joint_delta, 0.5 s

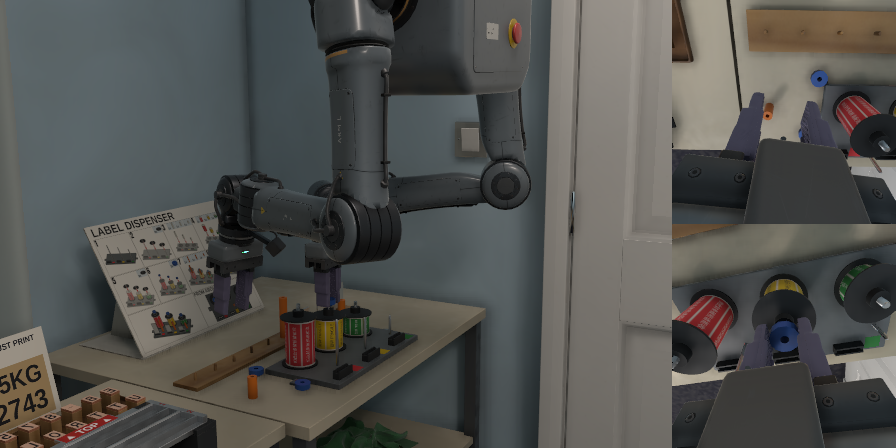R joints -13 5 -20 104 -25 -90 46, 312 -107 898, 0 0 -100, 0 -100 0, 28. L joints -10 8 -23 108 -1 -89 15, 370 133 939, 14 0 -99, -17 -99 -2, 40. Torso joints 632. Base. Camera -547 1247 1347, 52 -84 -18, -85 -52 -2

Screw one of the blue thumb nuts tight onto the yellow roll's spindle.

R498508478499588507609472
